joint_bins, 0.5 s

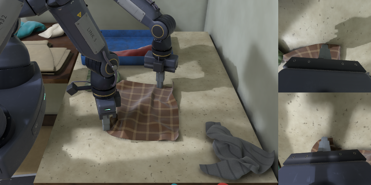R joints -34 49 -14 115 -17 27 32, 372 -58 14, -2 -2 -100, -14 99 -2, 0. L joints 11 62 29 75 -54 61 -79, 574 147 14, 0 0 -100, 90 -44 0, 0. Torso joints 490. Base. Camera 398 -712 611, 9 80 -59, 99 -11 0

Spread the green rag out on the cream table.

127 128 127 129 128 127 130 8 128 129 128 126 129 128 128 7 128 128 128 128
